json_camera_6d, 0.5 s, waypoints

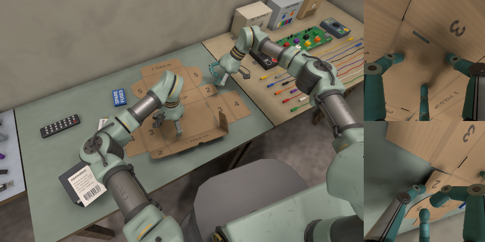R 153 -174 969, -44 60 67, -82 2 -57, 12, tips 0 -5 149, 17 9 108, -16 10 108. L -37 12 867, 0 52 85, -100 -6 4, 90, tips 0 53 147, 46 -26 146, -45 -27 146. Base. Camera 763, 1 -52 -85
{"right": {"position": [0.153, -0.174, 0.969], "rotation": [0.357, 0.798, -0.485, -0.824, 0.024, -0.566], "gripper": 0.012, "thumb": [0.000, -0.005, 0.149], "index": [0.017, 0.009, 0.108], "middle": [-0.016, 0.010, 0.108]}, "left": {"position": [-0.037, 0.012, 0.867], "rotation": [-0.074, 0.851, -0.520, -0.997, -0.061, 0.043], "gripper": 0.090, "thumb": [0.000, 0.053, 0.147], "index": [0.046, -0.026, 0.146], "middle": [-0.045, -0.027, 0.146]}, "base": [0.000, 0.000, 0.000]}

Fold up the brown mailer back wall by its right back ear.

{"right": {"position": [0.137, -0.182, 0.945], "rotation": [0.359, 0.796, -0.487, -0.821, 0.021, -0.571], "gripper": 0.013, "thumb": [0.000, 0.006, 0.143], "index": [0.017, 0.009, 0.108], "middle": [-0.016, 0.009, 0.109]}, "left": {"position": [-0.039, 0.018, 0.875], "rotation": [-0.081, 0.849, -0.523, -0.997, -0.074, 0.035], "gripper": 0.089, "thumb": [0.000, 0.053, 0.147], "index": [0.047, -0.023, 0.147], "middle": [-0.042, -0.026, 0.147]}, "base": [0.000, 0.000, 0.000]}
